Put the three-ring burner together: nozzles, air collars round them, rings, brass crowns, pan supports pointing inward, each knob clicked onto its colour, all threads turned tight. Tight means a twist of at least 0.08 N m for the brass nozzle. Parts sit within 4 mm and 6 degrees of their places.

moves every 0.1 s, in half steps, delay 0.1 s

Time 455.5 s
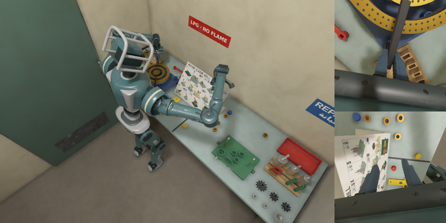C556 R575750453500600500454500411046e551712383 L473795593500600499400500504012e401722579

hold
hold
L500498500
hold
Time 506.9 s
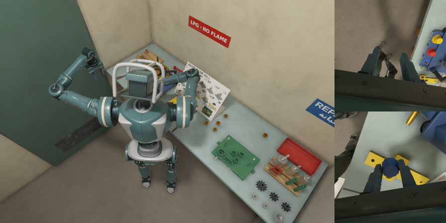C556 R476812482514599499505500600034e539731476 L373750497501600500579499561043e336713433

hold
hold
hold
hold
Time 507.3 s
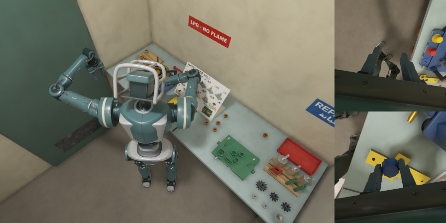C556 R477812482514599499505500600034e540731476 L373750496500600500580500561043e337713432

R480492523500484500500
R457484550500468500500
R437476573500456500500
R426474584500446500500
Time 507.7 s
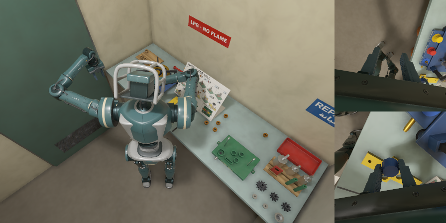C556 R471810489514599501489500599034e531730477 L374750496500600500580500561043e337713432

R423478587500444500500
R428490581502448501500
R452520556502462501500
R473540532502478501500
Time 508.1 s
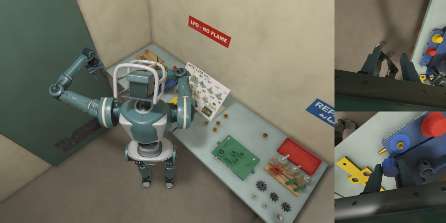C556 R455806507512599506451500587034e514731477 L373750496500600500580500561043e337713432

R489532514
hold
hold
hold
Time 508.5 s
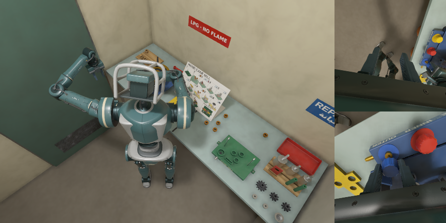C556 R453812510511599508446500584034e512734477 L374750496500600500580500561043e337713432

R497506498498500499500
R494512495
R494514495
R497516498
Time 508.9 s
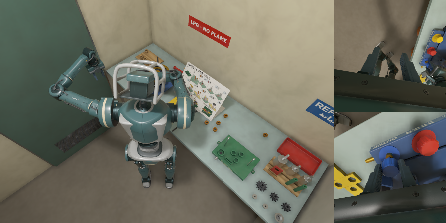C556 R452813509512599507446501584034e510735476 L374750496500600500580500561043e337713432

R498518499
R498516499
R500514500
R502512501
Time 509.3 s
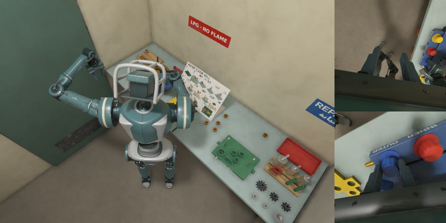C556 R451817509512599507446501584034e509738476 L374750496500600500580500561043e337713432

hold
hold
hold
R500508500
R500512500
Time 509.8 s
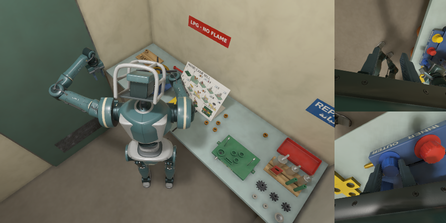C556 R452818509512599507446500584034e509738476 L374750496500600500580500561043e337713432

R500516500
R500520500
R500524500
R500526500
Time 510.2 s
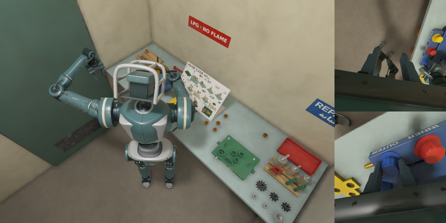C556 R451818509512599508446500584034e509738476 L374750495500600500580499561043e337713432

R500528500
hold
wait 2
R499518502
R499510502
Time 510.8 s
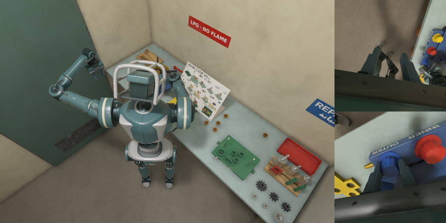C556 R452818509513599508446500584034e509738476 L374750495500600500580499561043e337713432

R499504502
R499500502
R499496502
hold
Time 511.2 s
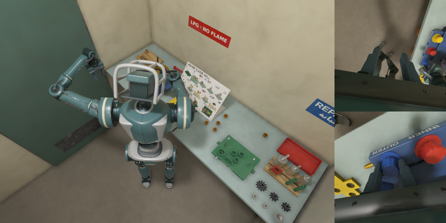C556 R452818509512599507446500584034e509738476 L374750496500600500580500561043e337713432

hold
R500500500500500500500
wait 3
R500500500500500500510
R500500500500500500509
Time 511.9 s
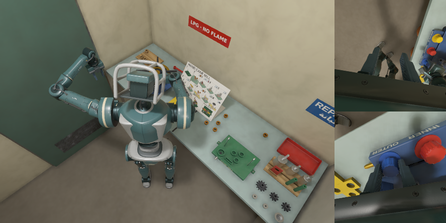C556 R452818509512599507446501584036e509738476 L374750496500600500580500561043e337713432

hold
hold
R500498500
R500474500
R500444497499500502500
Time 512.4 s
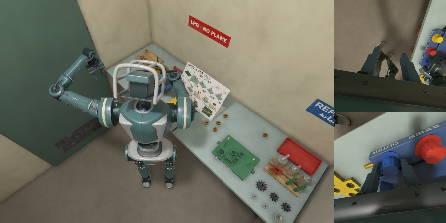C556 R452817509512599507446501584043e510736476 L374750496500600500580500561043e337713432

R494420485496500505500
R486410472493498510500
R484412468493498512500
R484420468494500511500
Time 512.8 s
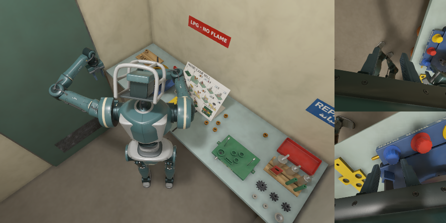C556 R449799505507600504445500584043e516727478 L374750496500600500580500561043e337713432

R486434472494500508500
R489448479495500506500
R494470488496500505500
R498490496
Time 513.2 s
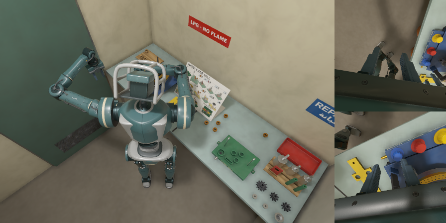C556 R447785500500600501445500584043e518722478 L373750496500600500580500561043e337713432

hold
hold
hold
hold
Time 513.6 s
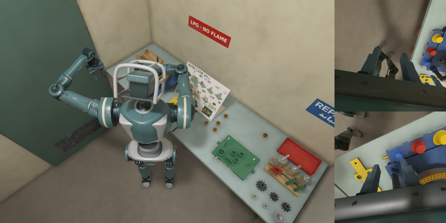C556 R447785499500600500445500584043e518722478 L374750496500600500580500561043e337713432

hold
hold
hold
hold
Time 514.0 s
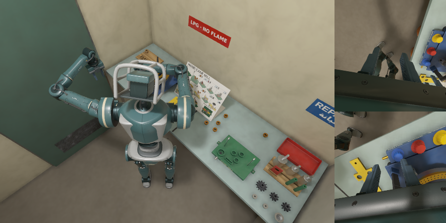C556 R447785499500600500445500584043e518722478 L374750496500600500580500561043e337713432

done
